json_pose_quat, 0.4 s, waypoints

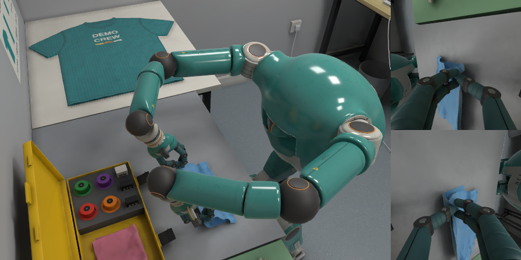R 483 -77 836, -46 7 -89, -88 14 46, 0, tips 0 -7 145, 12 4 146, -12 3 146. L 508 130 837, -47 6 -88, 87 -13 -47, 0, tips 0 10 145, 12 -2 145, -12 0 146. Base. Camera 789 584 1689, -35 -63 -70, -88 48 0
{"right": {"position": [0.483, -0.077, 0.836], "rotation": [0.154, 0.632, -0.738, -0.180], "gripper": 0.000, "thumb": [0.000, -0.007, 0.145], "index": [0.012, 0.004, 0.146], "middle": [-0.012, 0.003, 0.146]}, "left": {"position": [0.508, 0.130, 0.837], "rotation": [0.183, -0.733, -0.635, 0.162], "gripper": 0.000, "thumb": [0.000, 0.010, 0.145], "index": [0.012, -0.002, 0.145], "middle": [-0.012, 0.000, 0.146]}, "base": [0.000, 0.000, 0.000]}

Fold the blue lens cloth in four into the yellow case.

{"right": {"position": [0.499, -0.080, 0.813], "rotation": [0.166, 0.629, -0.735, -0.191], "thumb": [0.000, 0.012, 0.135], "index": [0.012, -0.010, 0.139], "middle": [-0.012, -0.012, 0.139]}, "left": {"position": [0.525, 0.129, 0.814], "rotation": [0.194, -0.730, -0.633, 0.168], "thumb": [0.000, -0.008, 0.135], "index": [0.012, 0.011, 0.139], "middle": [-0.012, 0.014, 0.139]}}
